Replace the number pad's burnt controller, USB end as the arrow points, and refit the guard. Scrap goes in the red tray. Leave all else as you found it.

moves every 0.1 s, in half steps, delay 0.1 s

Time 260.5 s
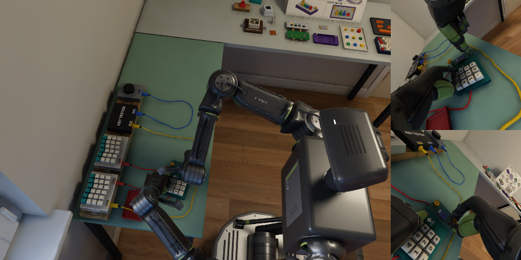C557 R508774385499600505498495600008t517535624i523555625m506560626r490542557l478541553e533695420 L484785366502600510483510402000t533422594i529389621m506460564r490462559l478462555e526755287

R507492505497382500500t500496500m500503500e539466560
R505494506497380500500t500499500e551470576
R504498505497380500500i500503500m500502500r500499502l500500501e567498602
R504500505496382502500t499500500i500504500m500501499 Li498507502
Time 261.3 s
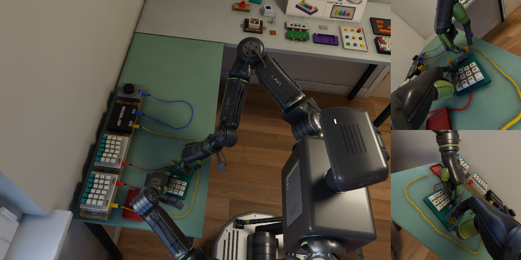C557 R509773385495600500401495485020t516530624i523563625m506565625r491540560l478539555e560690453 L484785366502600510483510402000t533422594i529390621m506460564r490462559l478462555e526755287

R495496504494430501500r500500502e518458496 Li498508503
R492494504496456502500r499501503l501499502 Li498509503
R496498502498468503500r500501501
R496498502499470502500r500501501 Li498509503
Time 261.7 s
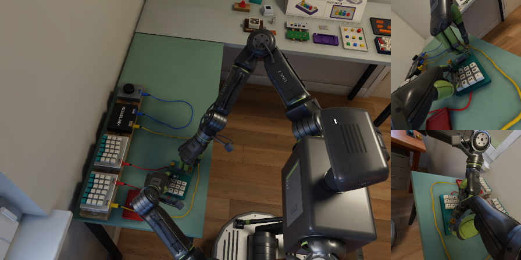C557 R509772386497600497423495436021t515529624i523565625m507565625r491539564l478539558e565684455 L484785366502600510483510402000t533422594i529390621m506460564r490462559l478462555e526755287

R497500505499470502500r500501501l500500501e503520510
R496500502500470503500
R499500502500468503500 Li498509504
R499500502500460500500e507578527
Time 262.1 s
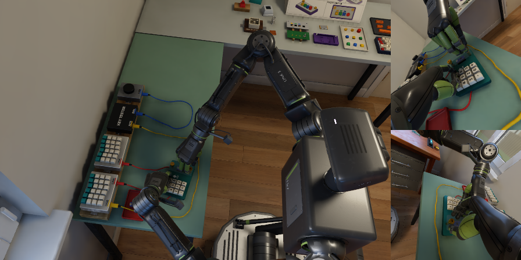C557 R509772386497600496440495421021t515529624i523565625m507565625r490540565l479539560e566688457 L484785366502600510483510402000t533422594i529390621m506460564r490462559l478462555e526755287

R499500502500444500500e501594523
R498500503499432502500e485584507
R498500503499424502500 Li498508503
R497500500499408502500
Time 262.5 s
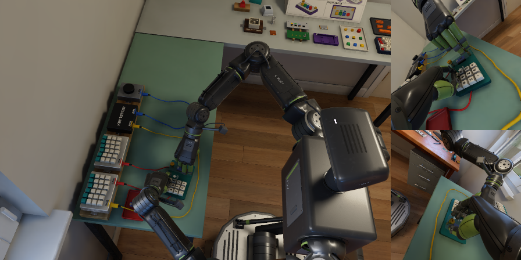C557 R509772386499600495481495402021t515529624i523565625m507565625r490540566l479539560e564707460 L484785366501600509483510402000t533422594i529391622m506460564r490462559l478462555e526755287

R497500498499390502500e424526445 Li498507502
R497500498499382502500e414516428
R497500500499382502500e414508417 Li498506502
R498504499499382502500e420500409 Li498507502
